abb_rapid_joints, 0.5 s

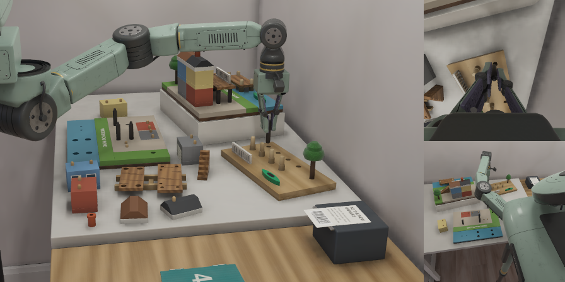R joints -46 105 92 64 76 95 74, 845 144 83, 0 0 -100, 100 -4 0, 10. Torso joints 578. Base. Camera 337 -1395 645, 21 91 -36, 98 -22 2
MoveAbsJ [-45.7,105.1,91.9,63.6,75.7,94.9,73.9], vmax, fine, tool0;
g_MoveTo 9.9;
Set_torso [578.3];
Set_base [0.0,0.0,0.0];

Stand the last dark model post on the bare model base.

MoveAbsJ [-61.5,110.2,86.6,83.3,70.2,95.5,68.6], vmax, fine, tool0;
g_MoveTo 7.4;
Set_base [-0.2,0.0,0.0];
